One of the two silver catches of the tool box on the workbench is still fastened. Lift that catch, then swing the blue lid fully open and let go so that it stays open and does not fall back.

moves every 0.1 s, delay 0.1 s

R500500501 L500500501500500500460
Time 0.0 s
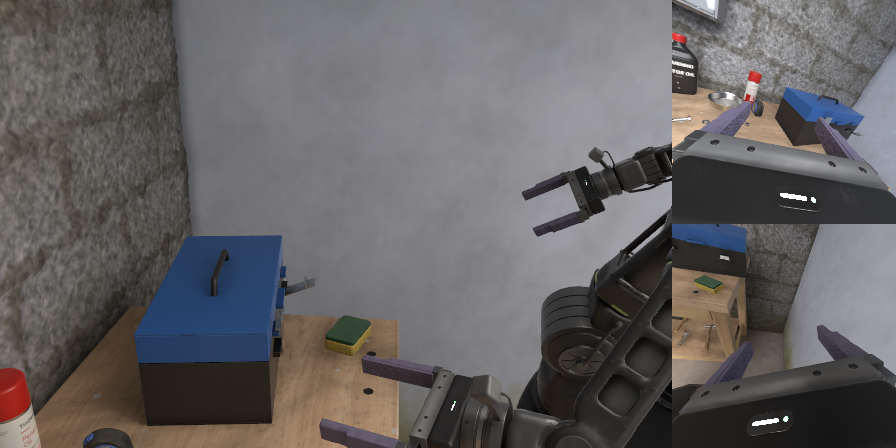C522 R613623571417550524502459591110e705554487 L500620401412507546545487588110e610555402

L495498502502498498460
L487495505506496496460
L479493509509494494500
L473491512511492492460
L472490514513491490460
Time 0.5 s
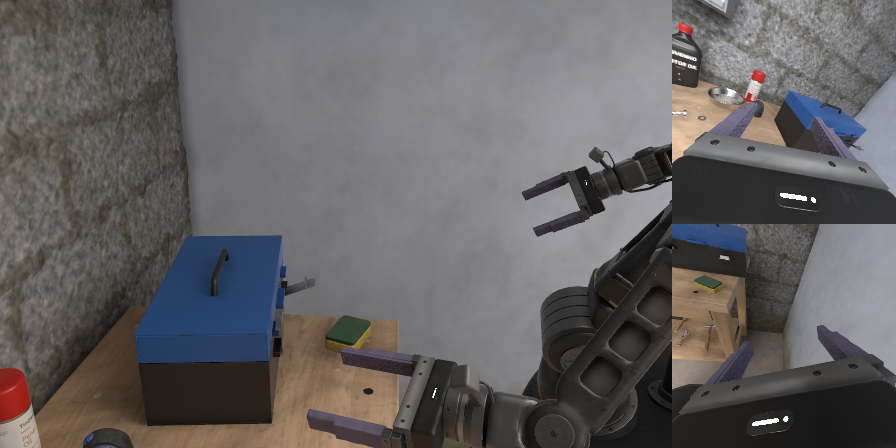C522 R613623571417550524502459591110e705554487 L491617405409510539536472589087e610553405

L473490515513490490460
L475490516512490490460
L477491519512491489461
L479492520511491488500
L481493521511491488500
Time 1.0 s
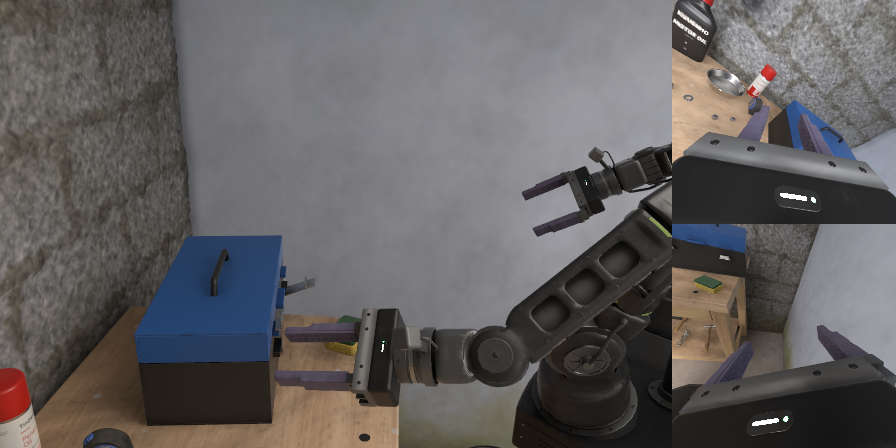C522 R613623571417550524502459591110e705554487 L478612414406523527511447584042e612552409

L483494523510490489500
L485494524510490488500
L489496525510491488500
L491497525509491488500
L493499525508491487500
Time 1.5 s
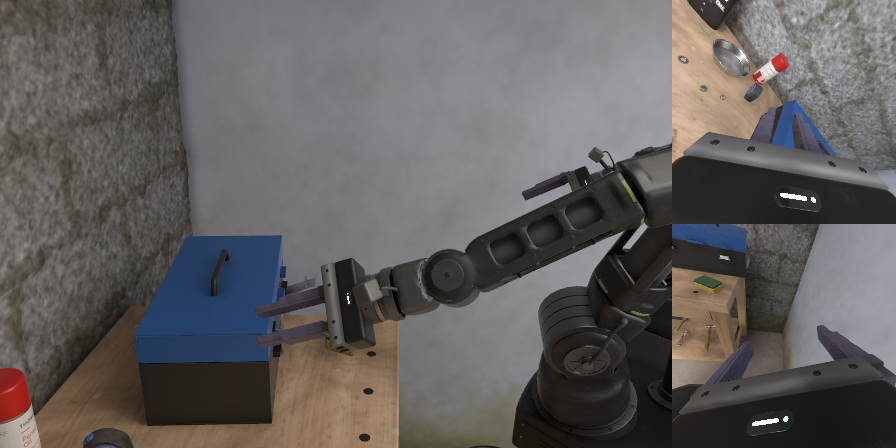C522 R613623571417550524502459591110e705554487 L470610427410540515482433572030e610550412

L495500527508491487500
L497501526508491488500
L499502525507491487500
L501503525507491487500
L502504525507490487500
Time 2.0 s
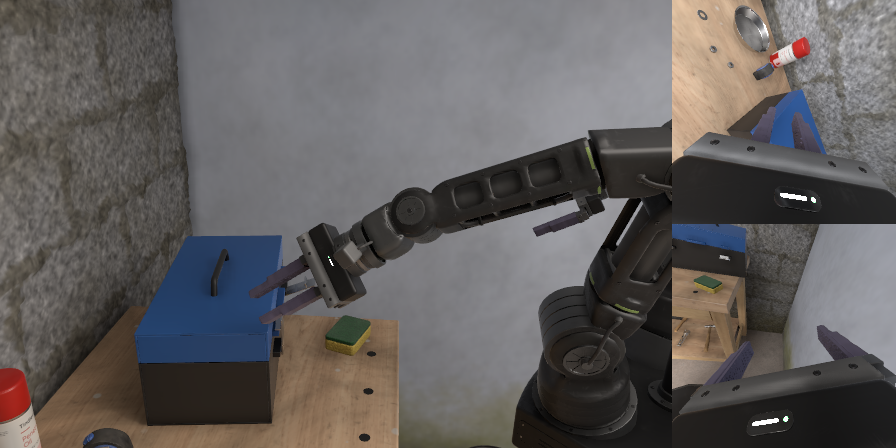C522 R613623571417550524502459591110e705554487 L469611442420560507454431556030e602547415

L503505524506490487500
L504506523506490487500
L505507522506489487500
L506507521505489486500
L507508521505489486500
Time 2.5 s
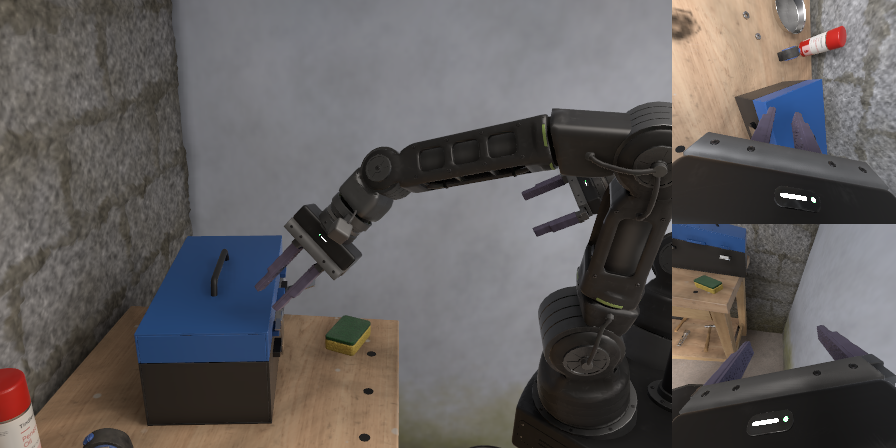C522 R613623571417550524502459591110e705554487 L472614454438578500427442536030e589545419

L507509520504489487500
L508509519504488487500
L508509518504488487500
L508510517503488487500
L508511516503487488500
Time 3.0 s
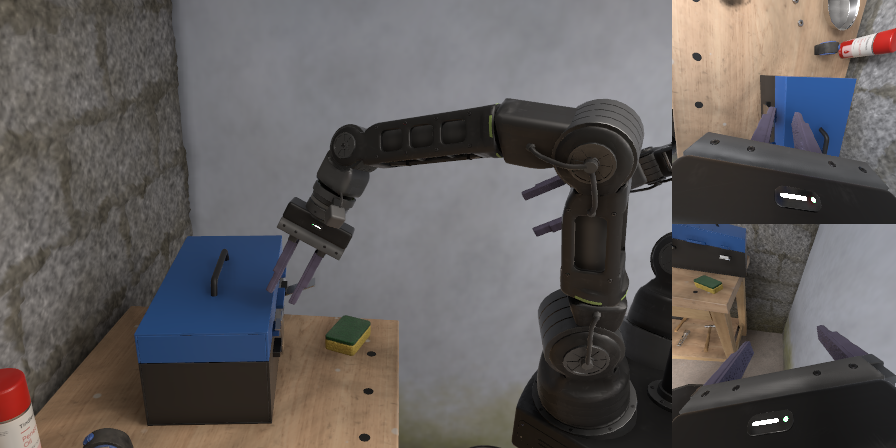C522 R612623571417550524502459591110e705554487 L476619465460591494409461513030e574545423

L507509514502488489500
L506507511502490491500
L504504506501494495500
hold
L501500500
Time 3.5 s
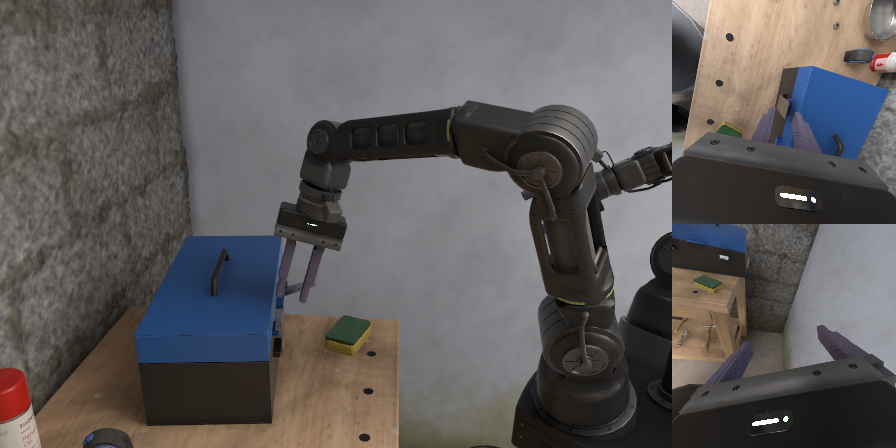C522 R612623572417550524502459591110e705554487 L479623470473596491404473498030e564548426

hold
hold
L498507498500500497500
L495519497500500493500
L495526497500500494500
L498525499
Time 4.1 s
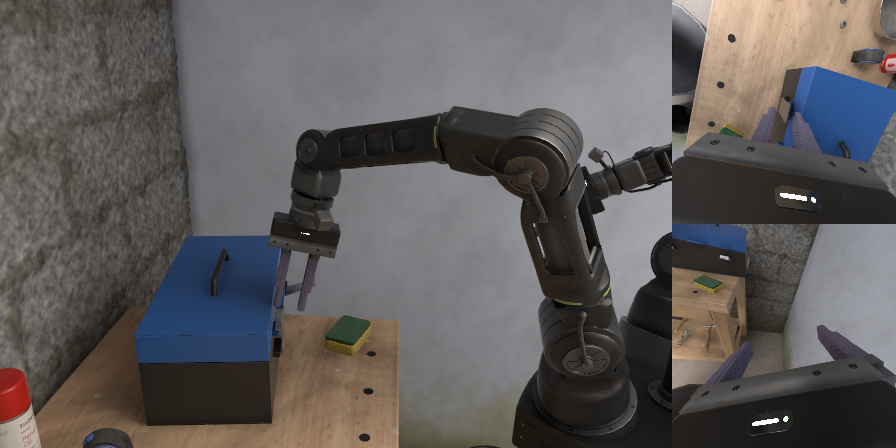C522 R612623572417550524502459591110e705554487 L477630469480598491402480498030e559549427

L500519500500500504500
L499513500500500510500
L499507499500500515500
L499505499500500517500
L499504499499500518500
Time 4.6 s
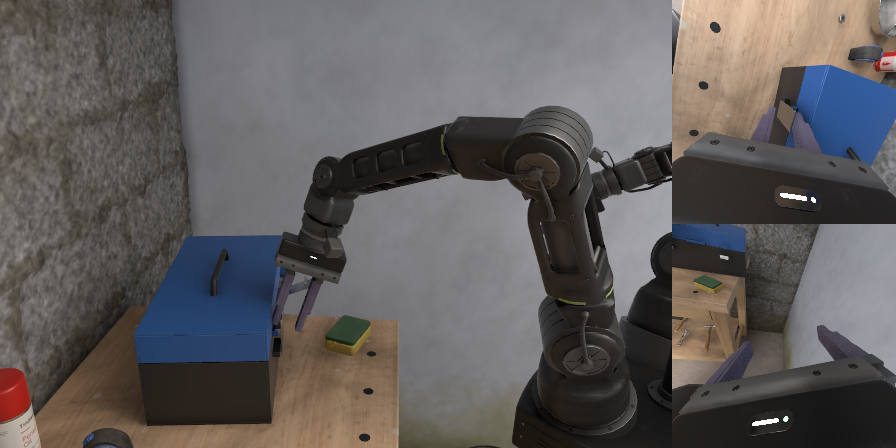C522 R613623572417550524502459591110e705554487 L476636469461591491408460498031e566547425

L499504499499500519500
L503502499497504514500
L509499498493510506500
L513500497490514501500
L515502497489515501500
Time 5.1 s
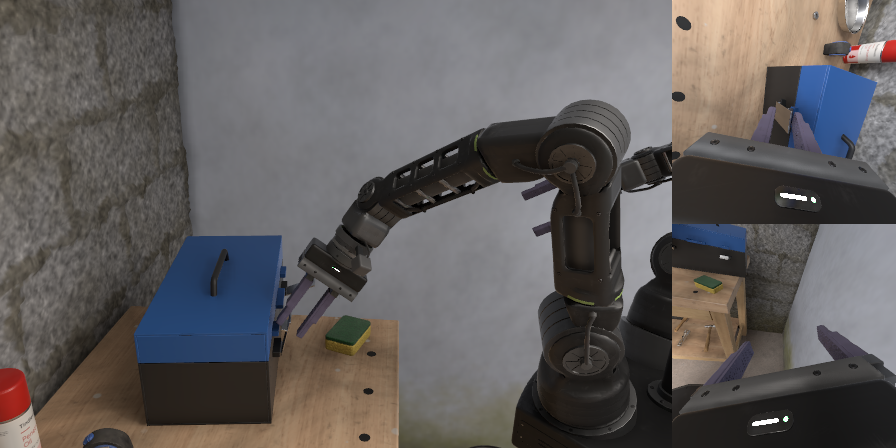C522 R612623571417550524502459591110e705554487 L479637468442581490419443515030e575545423

L514505497488515501500
L513507497488515500500
L511509497488515500500
L510510497488515500500
L508509497489515500500
